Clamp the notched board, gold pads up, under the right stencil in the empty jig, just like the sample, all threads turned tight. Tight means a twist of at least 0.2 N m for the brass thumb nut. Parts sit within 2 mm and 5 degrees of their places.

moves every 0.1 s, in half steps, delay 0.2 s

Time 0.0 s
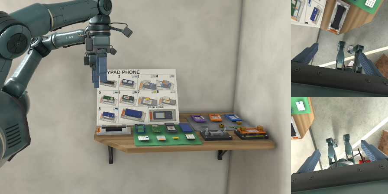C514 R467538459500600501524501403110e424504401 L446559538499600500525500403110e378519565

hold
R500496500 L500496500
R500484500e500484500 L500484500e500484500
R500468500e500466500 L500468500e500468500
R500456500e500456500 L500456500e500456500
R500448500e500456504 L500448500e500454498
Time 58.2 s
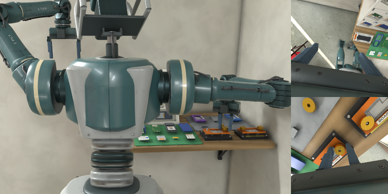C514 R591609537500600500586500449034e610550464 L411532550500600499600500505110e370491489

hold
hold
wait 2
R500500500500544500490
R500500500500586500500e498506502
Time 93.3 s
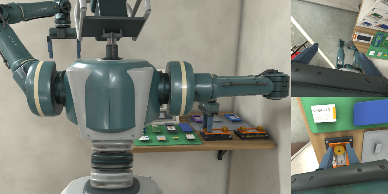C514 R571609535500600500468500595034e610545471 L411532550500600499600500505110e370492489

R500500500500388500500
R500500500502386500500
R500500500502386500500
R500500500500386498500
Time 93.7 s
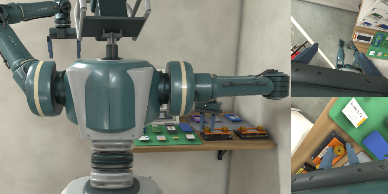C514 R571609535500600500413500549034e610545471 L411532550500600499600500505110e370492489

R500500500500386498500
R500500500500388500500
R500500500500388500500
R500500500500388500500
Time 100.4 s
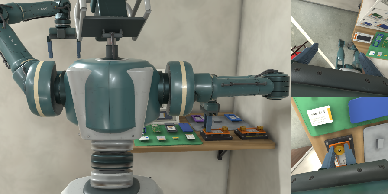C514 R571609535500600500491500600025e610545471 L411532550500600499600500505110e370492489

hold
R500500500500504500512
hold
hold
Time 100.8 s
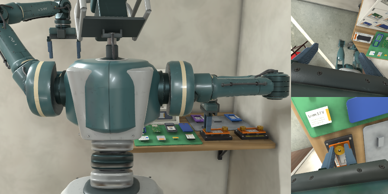C514 R571609535500600500496500600025e610545471 L411532550500600499600500505110e370492489

hold
R500498500
R500492500
R500480498500500500522
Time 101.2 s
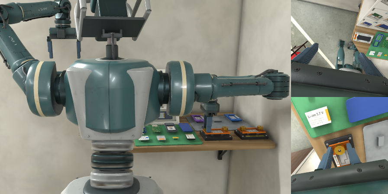C514 R571609535500600500497500600038e610545471 L411532550500600499600500505110e370492489

R502456488
R503434476
R503422470
R501422468
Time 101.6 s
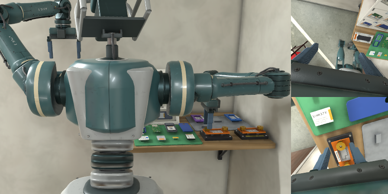C514 R571602533500600500497500600057e610543470 L411532550500600499600500505110e370492489

R501426476
R502438488
R502460496500500500500
R500480500
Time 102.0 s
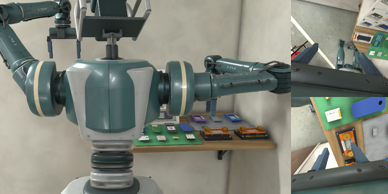C514 R571585527500600500497500600060e609537463 L411532550500600499600500505110e370492489

R500492500
hold
hold
hold
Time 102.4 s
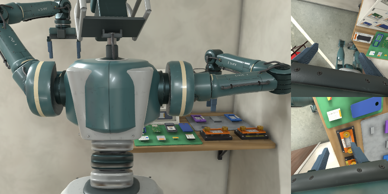C514 R571581527500600500497500600060e609538463 L411532550500600499600500505110e370492489

hold
hold
hold
hold
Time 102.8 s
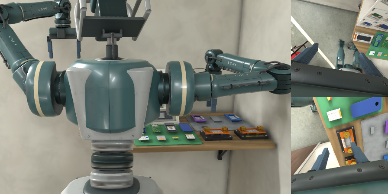C514 R572581527500600500497500600060e609538463 L411532550500600499600500505110e370492489

hold
hold
hold
hold
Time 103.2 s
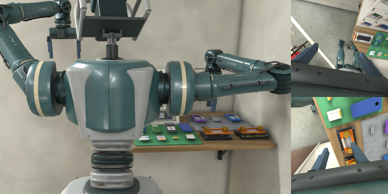C514 R572581527500600500497500600060e609538463 L411532550500600499600500505110e370492489

done
